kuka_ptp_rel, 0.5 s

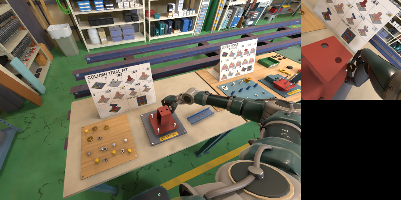R joints 46 70 -72 96 76 -30 7, 516 -291 929, -5 13 -99, 94 34 0, 17, tips 17 24 107, 17 68 108, 6 44 67, -10 42 60, -21 40 54. Torso joints 840. Base. Head -20 49. Camera 126 -32 1558, 61 -22 -76, -34 -94 0

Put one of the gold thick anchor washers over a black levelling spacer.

PTP_REL {A1 0.78, A2 -1.77, A3 -0.39, A4 -1.47, A5 -2.13, A6 -3.63, A7 1.31}
GRIP(14.3)
